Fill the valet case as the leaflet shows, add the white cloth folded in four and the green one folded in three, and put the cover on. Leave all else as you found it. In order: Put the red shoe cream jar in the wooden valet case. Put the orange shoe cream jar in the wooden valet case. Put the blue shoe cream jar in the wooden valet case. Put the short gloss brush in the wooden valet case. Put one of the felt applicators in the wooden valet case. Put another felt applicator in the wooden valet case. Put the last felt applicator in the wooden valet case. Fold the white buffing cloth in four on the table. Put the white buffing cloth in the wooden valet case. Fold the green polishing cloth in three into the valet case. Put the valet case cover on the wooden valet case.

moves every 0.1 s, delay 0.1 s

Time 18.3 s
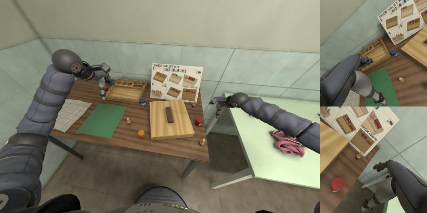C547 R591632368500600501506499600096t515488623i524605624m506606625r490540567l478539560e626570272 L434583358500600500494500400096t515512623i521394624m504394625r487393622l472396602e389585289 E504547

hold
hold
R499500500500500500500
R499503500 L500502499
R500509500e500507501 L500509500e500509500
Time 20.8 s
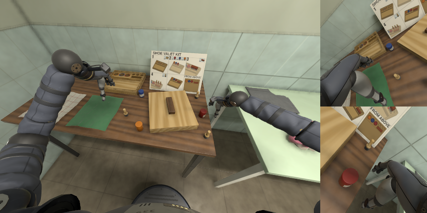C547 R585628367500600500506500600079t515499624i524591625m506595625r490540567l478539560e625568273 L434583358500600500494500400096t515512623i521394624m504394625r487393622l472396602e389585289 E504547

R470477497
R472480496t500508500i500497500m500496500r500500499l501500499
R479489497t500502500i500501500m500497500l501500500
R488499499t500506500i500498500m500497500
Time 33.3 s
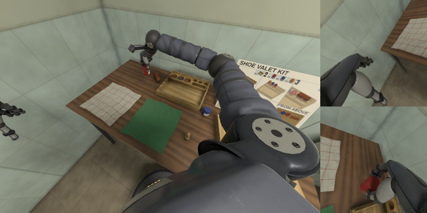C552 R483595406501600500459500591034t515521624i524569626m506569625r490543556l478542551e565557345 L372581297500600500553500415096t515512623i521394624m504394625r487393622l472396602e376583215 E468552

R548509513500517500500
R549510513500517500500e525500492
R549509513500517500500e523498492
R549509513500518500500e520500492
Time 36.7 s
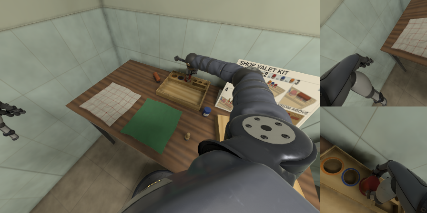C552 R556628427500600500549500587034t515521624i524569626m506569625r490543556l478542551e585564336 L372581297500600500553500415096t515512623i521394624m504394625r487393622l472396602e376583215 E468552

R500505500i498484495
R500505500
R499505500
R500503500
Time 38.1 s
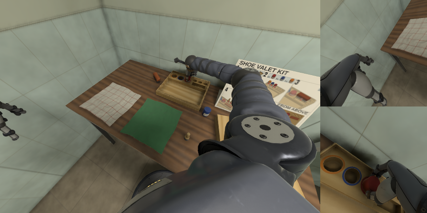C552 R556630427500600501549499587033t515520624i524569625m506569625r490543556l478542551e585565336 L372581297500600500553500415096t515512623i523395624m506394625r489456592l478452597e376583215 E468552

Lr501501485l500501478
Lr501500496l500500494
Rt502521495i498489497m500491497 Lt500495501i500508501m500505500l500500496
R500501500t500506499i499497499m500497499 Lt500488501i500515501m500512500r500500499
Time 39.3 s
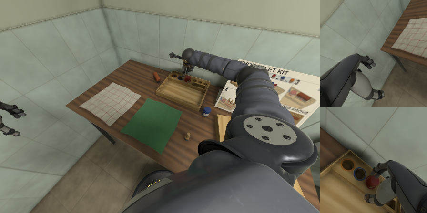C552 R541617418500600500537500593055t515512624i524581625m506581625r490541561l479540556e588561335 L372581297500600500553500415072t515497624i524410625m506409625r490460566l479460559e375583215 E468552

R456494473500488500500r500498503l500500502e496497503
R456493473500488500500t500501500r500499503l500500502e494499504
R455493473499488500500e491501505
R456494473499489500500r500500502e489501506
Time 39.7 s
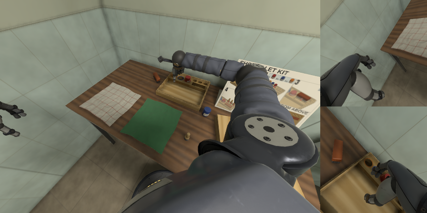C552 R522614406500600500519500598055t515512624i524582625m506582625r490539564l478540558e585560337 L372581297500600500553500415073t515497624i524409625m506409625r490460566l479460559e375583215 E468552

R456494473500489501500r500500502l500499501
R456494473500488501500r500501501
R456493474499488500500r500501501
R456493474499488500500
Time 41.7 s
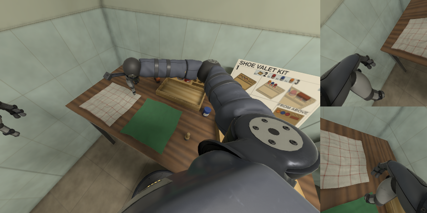C552 R460604368500600500463500593055t515512624i524582625m506582625r490540566l478539559e550562348 L372581297500600500553500415073t515497624i524409625m506409625r490460566l479460559e375583216 E468552

L500501504 B531499453
R501504506 B536498445
B535498446
L502499500 B529499457
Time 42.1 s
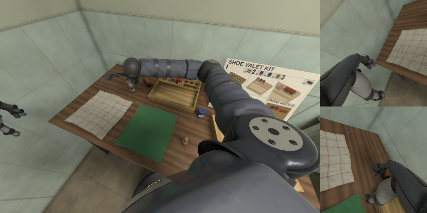C552 R460605368500600500463500593055t515512624i524582625m506582625r490540566l478539559e549562345 L373582297501600500553499415073t515497624i524409625m506409625r490460566l479460559e377583209 E468552

B517499476
L500498495 B505500490
R499497496 L499499494 B500500492
B499500485
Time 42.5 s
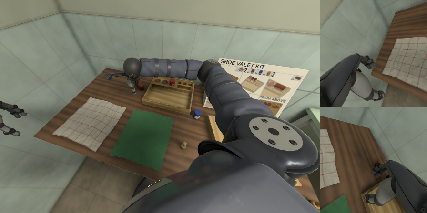C552 R460605368500600500463500593055t515512624i524582625m506582625r490540566l478539559e551562347 L372581297500600500553500415073t515497624i524409625m506409625r490460566l479460559e376583215 E468552

B500500474
L502500504 B501500464
B502500455
R502500500 B501500448
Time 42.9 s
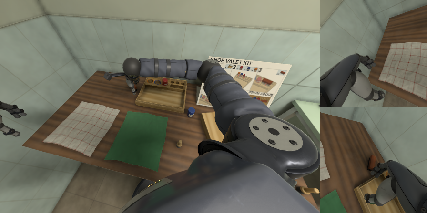C552 R460605368500600500463500593055t515512624i524582625m506582625r490540566l478539559e551562346 L373581297500600500553500415073t515497624i524409625m506409625r490460566l479460559e376583215 E468552

B501500442
B501500436
L501500501 B502500430
R501500501 B502500426
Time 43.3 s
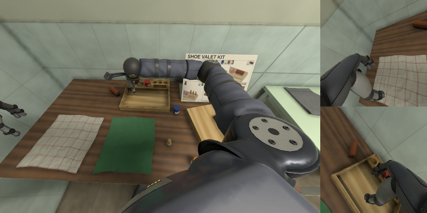C552 R460605368500600500463500593055t515512624i524582625m506582625r490540566l478539559e547562348 L372581297500600500553500415073t515497624i524409625m506409625r490460566l479460559e376583212 E468552

B502500423
B502500420
B502500419
B502500419
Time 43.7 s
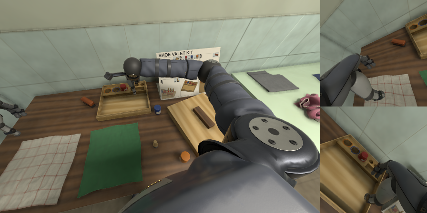C552 R460605368500600500463500593055t515512624i524582625m506582625r490540566l478539559e551562347 L373581298500600500553500415073t515497624i524409625m506409625r490460566l479460559e376583215 E468552

B501500420
B501500422
B502500426
B502500431
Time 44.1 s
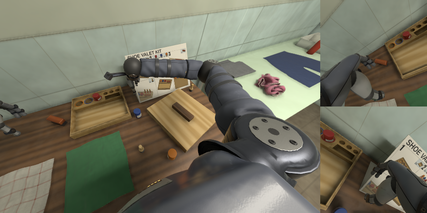C552 R460604368500600500463500593055t515512624i524582625m506582625r490540566l478539559e551562347 L373581298500600500553500415073t515497624i524409625m506409625r490460566l479460559e375583215 E468552

B502500436
B501500442
B501500449
B501500457
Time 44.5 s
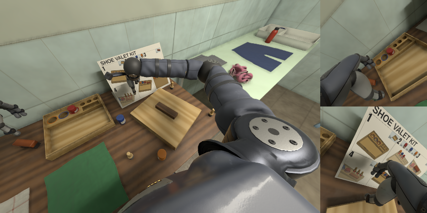C552 R460605368500600500463500593055t515512624i524582625m506582625r490540566l478539559e551562347 L373581298500600500553500415073t515497624i524409625m506409625r490460566l479460559e376583215 E468552

R499500499 B501500465
R498500499 L499500499 B501500474
B501500483
R498499499 L499500498 B500500492
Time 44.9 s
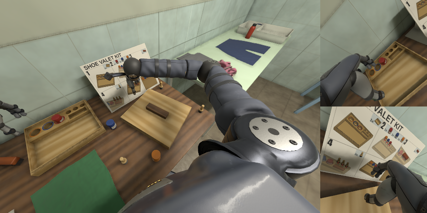C552 R460605368500600500463500593055t515512624i524582625m506582625r490540566l478539559e551562347 L372581297500600500553500415073t515497624i524409625m506409625r490460566l479460559e375583215 E468552

hold
hold
hold
hold
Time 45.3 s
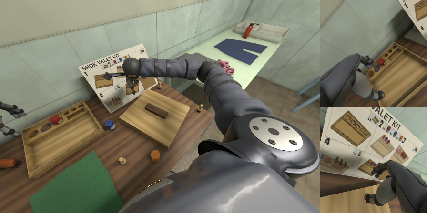C552 R459604368500600500463500593055t515512624i524582625m506582625r490540566l478539559e550562347 L372581297500600500553500415073t515497624i524409625m506409625r490460566l479460559e376583215 E468552

E501500
E514500
E541500
E574500
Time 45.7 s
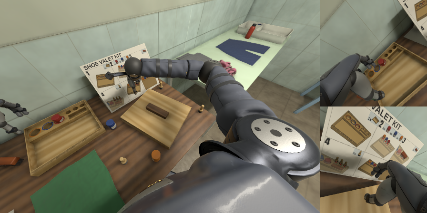C552 R467604370500600500468500595055t515512624i524582625m506582625r490540566l478539559e557562344 L376581304500600500548500412073t515497624i524409625m506409625r490460566l479460559e375583222 E471552

E600500
E609500
E598500
E570500
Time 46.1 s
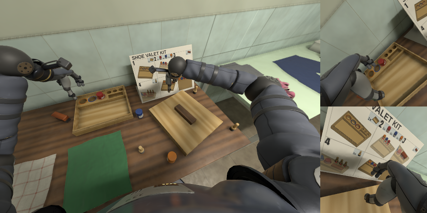C552 R529604371500600500511500599055t515512624i524582625m506582625r490540566l478539559e599562309 L419581350500600500507500400073t515497624i524409625m506409625r490460566l479460559e382583276 E496552

hold
hold
hold
hold
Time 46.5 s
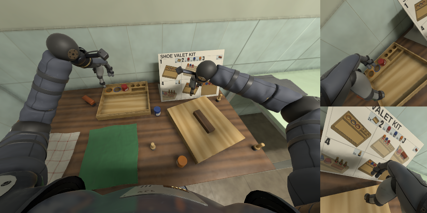C552 R547604366500600500524500597055t515512624i524582625m506582625r490540566l478539559e608562296 L435581359500600500493500400073t515497624i524409625m506409625r490460566l479460559e389583291 E504552

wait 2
L501500499500501500500
L506502494500504500500
L512505488500508500500
L519507482500512500500
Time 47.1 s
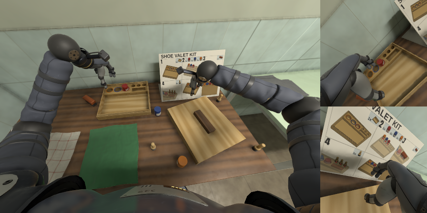C552 R547604366500600500524500597055t515512624i524582625m506582625r490540566l478539559e608562296 L438582357500600500487500401073t515497624i524409625m506409625r490460566l479460559e389584290 E504552

L524509478500515500500
L527510475500517500500
L528511474500519500500
L528511474500519500500
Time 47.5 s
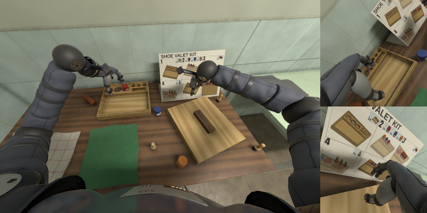C552 R547604366500600500524500597055t515512624i524582625m506582625r490540566l478539559e608562296 L449587347500600500462500407073t515497624i524409625m506409625r490460566l479460559e389588287 E504552

L528510474499518500500
L528510474499518500500
L528510475500518499500
L528511474500518499500
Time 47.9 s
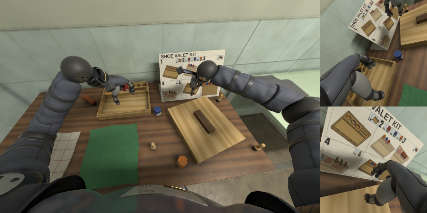C552 R547604366500600500524500597055t515512624i524582625m506582625r490540566l478539559e608562296 L460590337500600500441500419073t515497624i524409625m506409625r490460566l479460559e391591286 E504552

L528511474500518500500
L528510474500519500500
L528510474499519500500
L528511474499518500500
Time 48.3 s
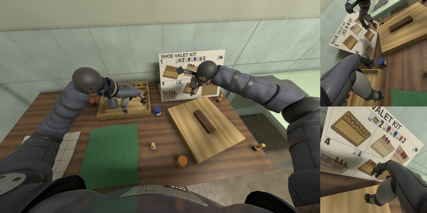C552 R547604366500600500524500597055t515512624i524582625m506582625r490540566l478539559e608562296 L474596324499600500419500442073t515497624i524409625m506409625r490460566l479460559e395596287 E504552

L528511475500518499500
L528510474500518499500
L527510474500518500500
L528510475500518500500e521512506
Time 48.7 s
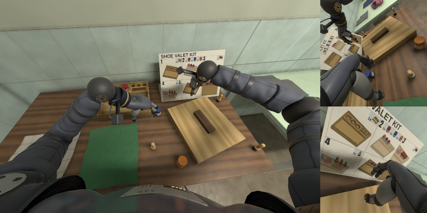C552 R547604366500600500524500597055t515512624i524582625m506582625r490540566l478539559e608562296 L486601312500600500406500466073t515497624i524409625m506409625r490460566l479460559e402600289 E504552

L528510475500518500500
L528511474499518500500
L528510474499518500500
L528510474500519499500
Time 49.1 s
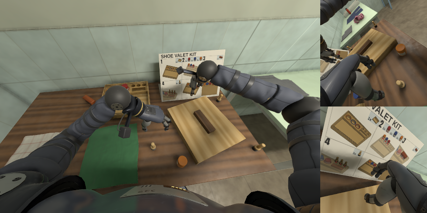C552 R547604366500600500524500597055t515512624i524582625m506582625r490540566l478539559e608562296 L498605301499600500400499493073t515497624i524409625m506409625r490460566l479460559e412604292 E504552

L528510475500519499500
L528511474500518500500
L528510474500518500500
L527510475500518500500
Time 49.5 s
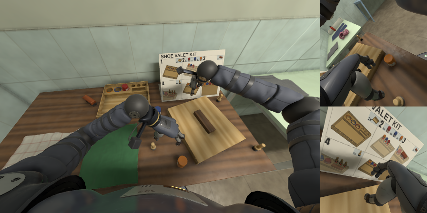C552 R547604366500600500524500597055t515512624i524582625m506582625r490540566l478539559e608562296 L511610290499600500402499522073t515497624i524409625m506409625r490460566l479460559e424607295 E504552

L527510475500518499500
L527510475500517499500e530507499
L524510477500515500500
L517511483499511500500
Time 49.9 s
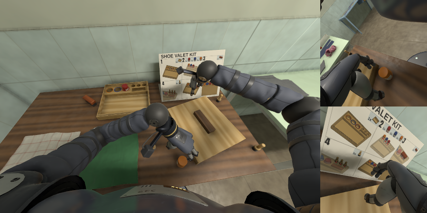C552 R547605366500600500524500597055t515512624i524582625m506582625r490540566l478539559e608562296 L522615279499600500411499546073t515497624i524409625m506409625r490460566l479460559e437609295 E504552

L511512490499507499500
L504508496500503499500
hold
L500500500500500500500
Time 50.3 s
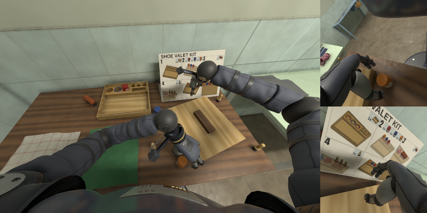C552 R547605366500600500524500597055t515512624i524582625m506582625r490540566l478539559e608562296 L525618277500600500414500552073t515497624i524409625m506409625r490460566l479460559e439610294 E504552

hold
L500501500t500495500i500504500m501504500
L500507499i500505500m501505500
L501515499t500495500m500505500
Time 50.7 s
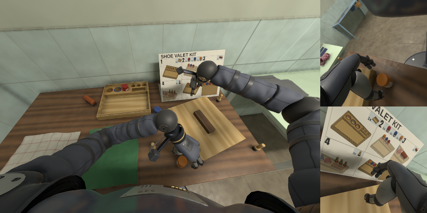C552 R547605366500600500524500597055t515512624i524582625m506582625r490540566l478539559e608562296 L525619277500600500414500552068t515495624i524412625m506411625r490460566l479460559e439610294 E504552

L501521499t500495500i500505500m500505500
L501524500t500495500i500505500m500505500
L501521500t500495500i500505500m500505500
L501516499t500496500i500505500m500505500
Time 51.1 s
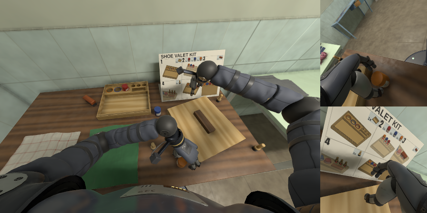C552 R547605366500600500524500597055t515512624i524582625m506582625r490540566l478539559e608562296 L526629276500600500414500552055t515488624i524419625m506419625r490460566l479460559e435613290 E504552

L500509500t500496500i500505500m500505500
Lt500496500i500505500m500505500
Lt500496500i500505500m500505500
Lt500496500i500505500m500505500
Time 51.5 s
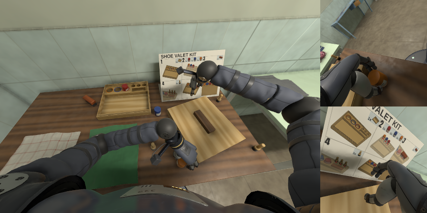C552 R547605366500600500524500597055t515512624i524582625m506582625r490540566l478539559e608562296 L526631276500600500414500552044t515483624i524425626m506425625r490460566l479460559e435614289 E504552

Lt500496500i500505500m500505500
Lt500496500i500505500m500505500
Lt500501500i500501500m500505500
Lt500490499i499505499m500504499r500500499
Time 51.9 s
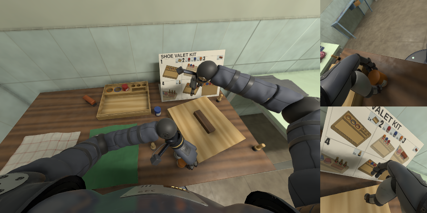C552 R547605366500600500524500597055t515512624i524582625m506582625r490540566l478539559e608562296 L526631276500600500414500552038t515483625i524429626m506430626r490460566l479460559e435614289 E504552

Lt501478495i499509497m500508496r500500497l500500497
L500498500t502477495i499510498
L499488501t502480495i499509498r500500497
L496478504500498500500t502479495i498512498m499511497r500500497l501500498
L487473513500494500500t502479495r500500497l501499498
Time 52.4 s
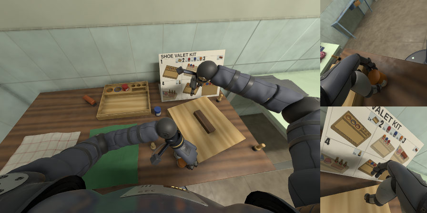C552 R547605366500600500524500597055t515512624i524582625m506582625r490540566l478539559e608562296 L526628277500600500414500551035t515479624i524429625m507429625r490460563l479460556e435613291 E504552

L477474523500489500500t502477495i498513497m499512497r500500497l500499498
L468483532500485500500t503474493i499514496m500513496r500500497l500500498e469493500
L463492537500483500500t503471492i499516496m500514495l500500498
L462497538500482500500r500499497l500499498
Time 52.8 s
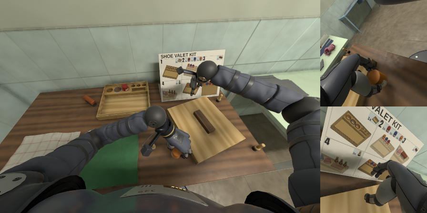C552 R547605366500600500524500597055t515512624i524582625m506582625r490540566l478539559e608562296 L515619288500600500406500535035t515480624i524430626m506430625r490460559l479460554e422609291 E504552

L463497537500482500500t503471491i498515496l500499498
L463497537500482501500
L463497538500482501500r500499499l500499499
L463497538500482501500
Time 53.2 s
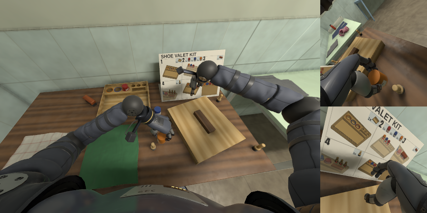C552 R547604366500600500524500597055t515512624i524582625m506582625r490540566l478539559e608562296 L498617304500600500400500508034t515480624i525430626m506430625r490459557l478459551e406605287 E504552

L462497538500482500500
L462497538500483500500r499498499
L463497538501483500500
L463497538501482501500e483492490
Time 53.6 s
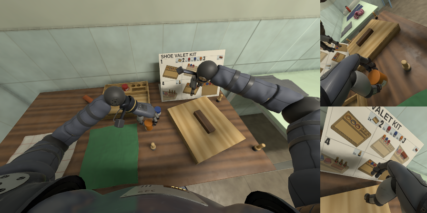C552 R547604366500600500524500597055t515512624i524582625m506582625r490540566l478539559e608562296 L481616321500600500402500481034t515480624i525430626m506430625r490458556l478458551e394599282 E504552

L463497538500482501500
L463497538500482500500
L463496538500482500500
L463497537500482501500
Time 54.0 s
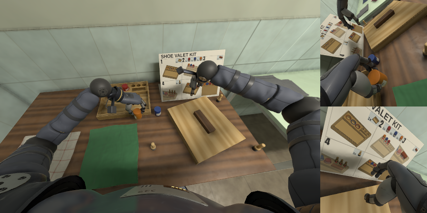C552 R547604366500600500524500597055t515512624i524582625m506582625r490540566l478539559e608562296 L465615338501600499411500455034t515480624i525430626m506430625r490457556l478458551e389595279 E504552

L463496537501482501500
L463496538501482500500
L462497538500482500500
L462497538500482501500
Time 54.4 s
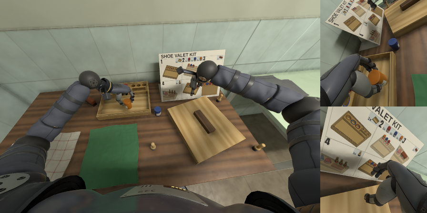C552 R547604366500600500524500597055t515512624i524582625m506582625r490540566l478539559e608562296 L448613355500600499426500432034t515480624i525430626m506430625r490457556l478458551e387592280 E504552

L463496538501482501500
L464496538501482500500
L464496538501482500500
L463496538501482501500
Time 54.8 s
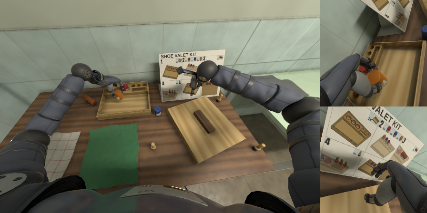C552 R547604366500600500524500597055t515512624i524582625m506582625r490540566l478539559e608562296 L434612369500600499445500417034t515480624i525430626m506430625r490457556l478458551e387590283 E504552

L463497537500482501500
L463497537500483500500
L464498537501483500500t504471492
L470507532501485501500
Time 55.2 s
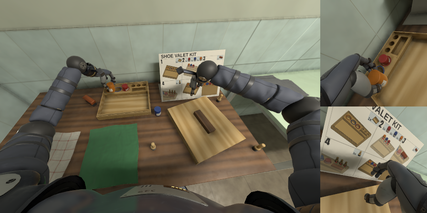C552 R547604366500600500524500597055t515512624i524582625m506582625r490540566l478539559e608562296 L415611388501600499472499404034t515480624i525430626m506430625r490457556l478458551e392585293 E504552

L476518525500488501500
L487522515501493501500
L496520506501497501500
L500513501
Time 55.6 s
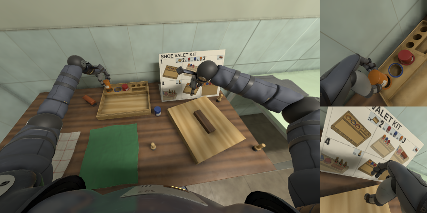C552 R547604366500600500524500597055t515512624i524582625m506582625r490540566l478539559e608562295 L406617397500600499487499401034t516480624i525430626m506431625r490457556l478458551e396585296 E504552

L500504500
hold
hold
hold
hold
